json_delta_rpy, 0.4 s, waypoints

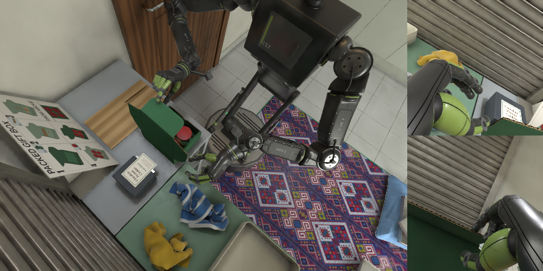R 518 -176 246, 86 29 -41, 43 1 90, 19, tips 15 23 125, 15 70 125, 7 44 75, -10 40 66, -21 39 60. L 592 60 188, 57 -71 -42, -78 -62 0, 34, tips 15 -22 125, 24 -71 126, 6 -71 126, -10 -41 66, -22 -39 60. Base. Camera 732 170 872, -34 -22 -91, -71 69 10

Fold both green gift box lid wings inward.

{"right": {"position": {"x": 0.5, "y": -42.4, "z": -10.0}, "rotation": {"roll": 12.2, "pitch": 10.3, "yaw": 1.6}, "grip": 0.20, "thumb": {"thumb_x": 0.1, "thumb_y": -0.7, "thumb_z": 0.2}, "index": {"index_x": -0.1, "index_y": 2.2, "index_z": 0.0}, "middle": {"middle_x": -0.1, "middle_y": 0.0, "middle_z": 0.0}, "ring": {"ring_x": -0.1, "ring_y": -0.1, "ring_z": -0.1}, "little": {"little_x": 0.3, "little_y": -0.1, "little_z": 0.1}}, "left": {"position": {"x": 0.6, "y": 0.2, "z": -0.6}, "rotation": {"roll": 0.2, "pitch": 0.2, "yaw": -0.2}, "thumb": {"thumb_x": 0.1, "thumb_y": 0.1, "thumb_z": 0.0}, "ring": {"ring_x": 0.0, "ring_y": 0.1, "ring_z": -0.5}, "little": {"little_x": 0.2, "little_y": 0.0, "little_z": 0.1}}, "base": {"forward": 0.0, "left": 0.4, "turn_left": 0.0}}
